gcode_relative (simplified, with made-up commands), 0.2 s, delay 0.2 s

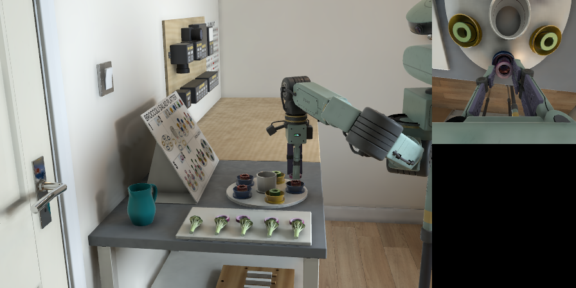R 540 -40 75, 0 0 -100, 4 -100 0, 34. Base. Camera 647 1368 545, 9 -96 -26, -100 -8 -3

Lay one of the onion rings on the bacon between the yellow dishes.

G91 G1 X0.5 Y0.2 Z-6.4 A0.0 B0.0 C0.0 S30.0
